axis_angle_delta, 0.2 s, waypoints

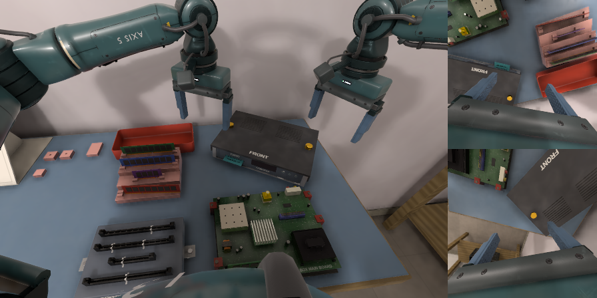R 533 -136 158, 0 -1 -100, 66 75 0, 100. L 486 156 158, 0 0 -100, 18 98 0, 100. Base. Camera 109 19 439, 70 17 -69, 23 -97 0

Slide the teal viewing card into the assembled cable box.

done
